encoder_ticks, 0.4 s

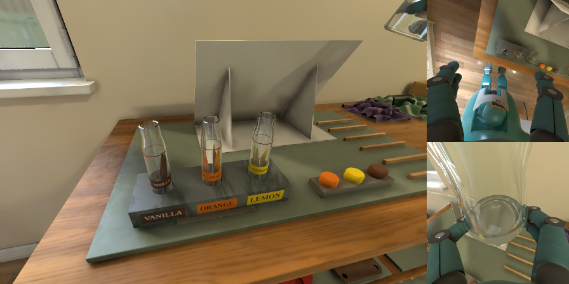R joints 52 137 -91 113 -117 -37 -48, 370 -581 327, 95 14 -28, 14 -99 -3, 70, tips 0 -47 145, 12 39 146, -12 41 146. L joints 121 32 -67 71 -69 107 -19, 440 -22 427, 0 0 -100, 0 -100 0, 126, tips 0 75 145, 12 -74 147, -12 -74 147. Torso joints 481. Base. Head -27 31. Camera 189 -41 279, 76 -39 -52, -45 -89 0
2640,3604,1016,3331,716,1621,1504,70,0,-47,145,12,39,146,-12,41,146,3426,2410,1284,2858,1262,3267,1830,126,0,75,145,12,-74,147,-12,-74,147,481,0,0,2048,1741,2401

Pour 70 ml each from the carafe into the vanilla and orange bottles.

2680,3637,983,3425,657,1521,1425,55,0,-16,140,12,16,142,-12,16,142,3428,2411,1285,2860,1262,3267,1831,126,0,75,145,12,-74,147,-12,-74,147,481,0,0,2048,1741,2401
